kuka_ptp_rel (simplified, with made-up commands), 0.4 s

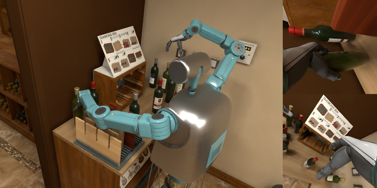R joints 12 129 31 106 121 -76 33, 382 -322 551, 0 0 -100, 100 0 0, 96, tips 15 -12 123, 21 106 124, 4 106 125. L joints 78 20 -74 43 74 -35 -54, 743 199 165, 53 29 -80, -47 88 0, 79, tips 16 -1 125, 22 -95 126, 5 -95 126. Torso joints 360. Base. Camera -341 880 1053, 53 -67 -52, -74 -67 10

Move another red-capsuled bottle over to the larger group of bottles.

L: PTP_REL {A1 -0.02, A2 0.16, A3 -0.10, A4 0.37, A5 -0.22, A6 -0.01, A7 0.38}
L: GRIP(96.0)
L: SET_thumb({thumb_x -0.3, thumb_y 3.6, thumb_z 0.0})
L: SET_index({index_x 0.1, index_y -2.2, index_z 0.4})
L: SET_middle({middle_x -1.1, middle_y -2.1, middle_z -0.8})
